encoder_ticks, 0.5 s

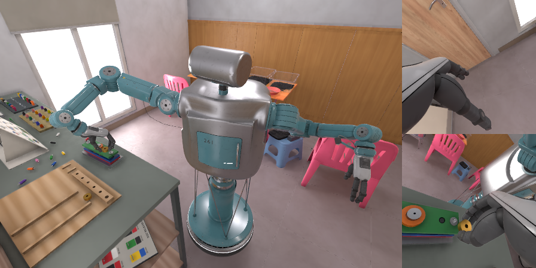R joints 24 109 -29 96 131 -101 -141, 281 -513 109, -1 1 -100, -72 70 1, 22, tips 15 28 124, 24 65 125, 6 65 125. L joints -42 18 88 124 90 -88 -37, 145 540 49, 0 0 -100, -100 0 0, 96, tips 15 12 123, 21 -106 124, 4 -106 125. Torso joints 216. Base. Camera 837 151 676, -79 -27 -56, -31 95 -1
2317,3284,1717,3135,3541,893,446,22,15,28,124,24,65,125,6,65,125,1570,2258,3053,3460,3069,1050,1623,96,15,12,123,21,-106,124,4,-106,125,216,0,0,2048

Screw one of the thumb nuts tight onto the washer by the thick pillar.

2357,3318,1649,3211,3493,903,343,7,16,41,121,23,59,123,6,58,123,1570,2259,3053,3460,3069,1050,1623,96,15,12,123,21,-106,124,4,-106,125,216,0,0,2048
